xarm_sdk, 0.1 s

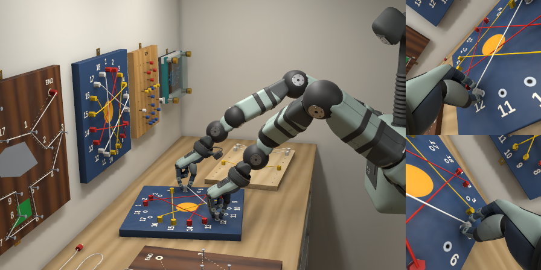R 676 -125 861, 4 4 -100, 99 16 4, 2, tips 17 29 105, 17 49 106, 6 37 53, -8 36 47. L 557 80 858, 3 -3 -100, -99 -15 -3, 0, tips 7 -31 104, 13 -50 106, 6 -38 52, -9 -36 47. Base. Camera 453 1466 1482, 10 -96 -27, -99 -10 -1
right.set_servo_cartesian([676.1, -124.8, 861.0, 177.5, -2.1, 99.4])
right.set_gripper_position(18)
right.move_thumb(17.3, 28.9, 105.3)
right.move_index(17.5, 49.1, 106.3)
right.move_middle(5.7, 37.4, 52.6)
right.move_ring(-8.2, 35.9, 46.7)
left.set_servo_cartesian([557.1, 80.2, 858.3, -178.3, -2.2, -81.1])
left.set_gripper_position(1)
left.move_thumb(6.6, -31.0, 104.2)
left.move_index(13.1, -49.8, 105.7)
left.move_middle(5.8, -37.6, 52.4)
left.move_ring(-9.1, -36.3, 47.1)
base.move(0.0, 0.0, 0.0)

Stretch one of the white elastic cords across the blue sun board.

right.set_servo_cartesian([675.8, -123.6, 857.0, 177.8, -2.0, 99.5])
right.move_thumb(14.9, 27.8, 105.3)
right.move_index(13.5, 48.7, 106.2)
right.move_middle(5.7, 37.4, 52.9)
right.move_ring(-8.1, 35.5, 47.0)
left.set_servo_cartesian([557.1, 81.9, 855.7, -178.5, -2.0, -81.0])
left.set_gripper_position(0)
left.move_thumb(6.7, -30.3, 104.2)
left.move_index(13.2, -50.8, 105.7)
left.move_middle(5.8, -37.7, 52.3)
left.move_ring(-9.1, -36.4, 47.2)
